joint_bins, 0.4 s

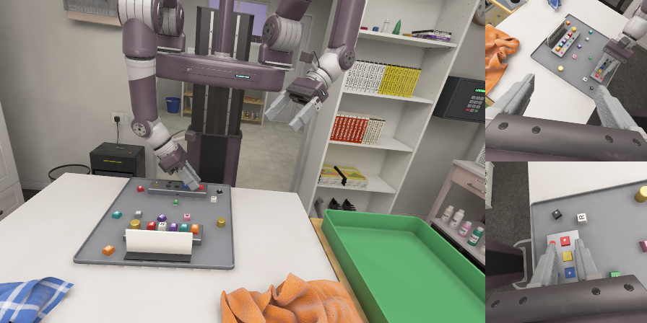R joints 1 55 64 73 104 41 -19, 293 -49 43, 1 64 -77, 100 0 1, 28. L joints 25 27 24 126 88 43 3, 368 167 286, 30 -61 -73, -90 -43 -1, 94. Torso joints 902. Base. Camera 1004 2 433, -91 11 -39, 7 99 13

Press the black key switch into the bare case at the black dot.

110 115 123 139 119 124 137 77 128 128 128 128 128 128 128 255 128 128 128 128
